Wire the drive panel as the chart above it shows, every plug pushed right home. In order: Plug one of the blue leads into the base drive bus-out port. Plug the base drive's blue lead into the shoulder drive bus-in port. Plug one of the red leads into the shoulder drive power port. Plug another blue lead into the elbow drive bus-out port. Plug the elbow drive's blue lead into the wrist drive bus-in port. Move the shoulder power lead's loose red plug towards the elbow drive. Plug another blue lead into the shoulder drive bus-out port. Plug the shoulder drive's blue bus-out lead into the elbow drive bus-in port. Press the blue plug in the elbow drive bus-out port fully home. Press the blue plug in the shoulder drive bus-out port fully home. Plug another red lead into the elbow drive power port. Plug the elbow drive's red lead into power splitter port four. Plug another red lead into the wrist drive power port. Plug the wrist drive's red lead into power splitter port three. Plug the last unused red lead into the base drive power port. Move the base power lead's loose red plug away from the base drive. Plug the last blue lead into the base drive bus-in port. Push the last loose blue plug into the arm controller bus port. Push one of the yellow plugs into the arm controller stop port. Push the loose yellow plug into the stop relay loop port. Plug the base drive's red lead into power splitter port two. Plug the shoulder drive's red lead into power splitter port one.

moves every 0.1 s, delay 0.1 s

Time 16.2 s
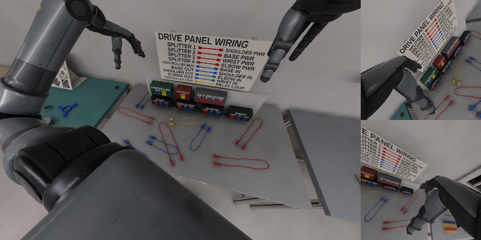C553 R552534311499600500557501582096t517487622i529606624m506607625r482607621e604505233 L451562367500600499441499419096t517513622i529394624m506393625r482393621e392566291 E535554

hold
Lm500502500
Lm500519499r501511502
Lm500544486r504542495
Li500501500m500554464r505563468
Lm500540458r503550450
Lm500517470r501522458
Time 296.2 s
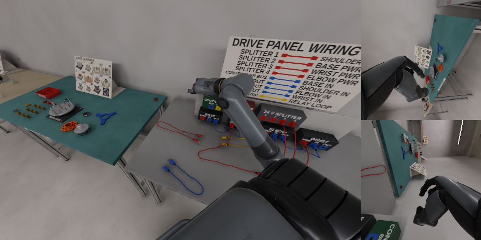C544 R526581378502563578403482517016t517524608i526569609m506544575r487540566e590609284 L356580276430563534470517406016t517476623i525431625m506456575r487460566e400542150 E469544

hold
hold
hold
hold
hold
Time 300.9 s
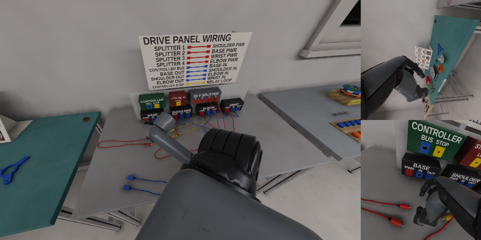C544 R467639362466594495506508599016t517524608i526569609m506544575r487540566e546625285 L351580194423563494522517404016t517476623i525431625m506456575r487460566e454542110 E438544

hold
R499499500
hold
hold
hold
R488506497494500499500t500501500i500499500
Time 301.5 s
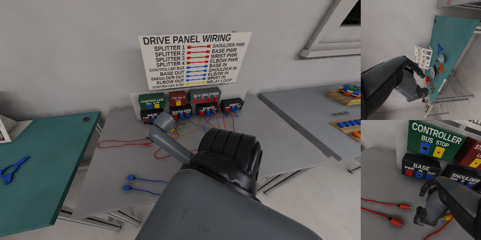C544 R466639362467594495506508600016t517524608i526569609m506544575r487540566e545625285 L351580194423563494522517404016t517476623i525431625m506456575r487460566e454542110 E438544

R476513494489501498500t501507498i500494497m500500499r500500499
R471519494488501498500t500502500i500498500m500501500r500500501
R475522495490500498500t501505499i500495499m500500499r500500499
R485521497494500499500t501511496i499490495m500500497r500500497
R495517498t500499500i500499500m500499500r500500501
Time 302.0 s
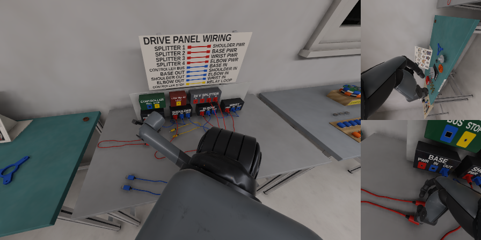C544 R455647359469593479507525597008t518529607i525563608m506544574r487540566e535627290 L351580194423563494522517404016t517476623i525431625m506456575r487460566e454542110 E438544

R500509499i500505503m500500501r500500502
R500503500m500500502r500500502
Rt499497501i500503501
R500500500
Rt500501501i500498500
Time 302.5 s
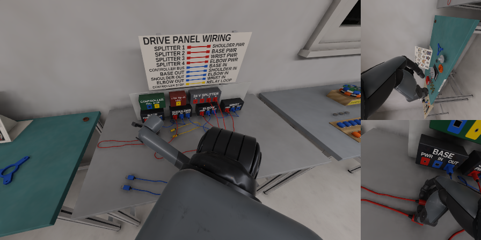C544 R454651359469593478507525596011t517527607i526565609m506544575r487540567e534627289 L351580194423563494522517404016t517476623i525431625m506456575r487460566e454542110 E438544

R501501500t500501500i500498499
R500502500i500499500
R500502500t500504500i500495500
Rt500504500
Ri500495500
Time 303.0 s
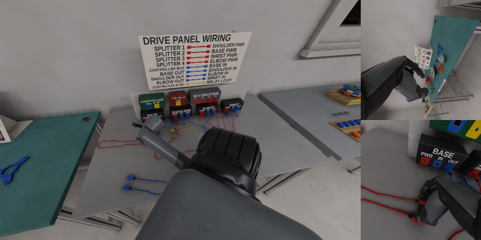C544 R455651359469593478507525597006t517530608i525561609m506544575r487540567e534627289 L351580194423563494522517404016t517476623i525431625m506456575r487460566e453542110 E438544

Rt500502500i500495500
Rt500502500i500495500
Rt500498500i500499500
Rt500501499i500499499m500500499r500500499
Rt501504498i500497498m500500497r500500497
